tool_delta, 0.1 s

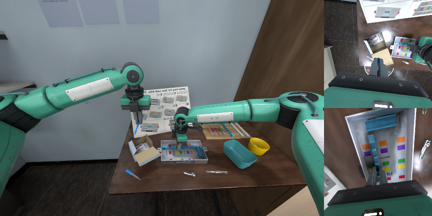R 96 498 422, 0 100 0, 1 0 -100, 9. L -103 295 388, 1 100 0, 100 -1 -4, 5. Base. Camera 1296, 0 50 86, 100 0 0

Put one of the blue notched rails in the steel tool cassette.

R500500500500500500515 L500500500500500500495 B500500500
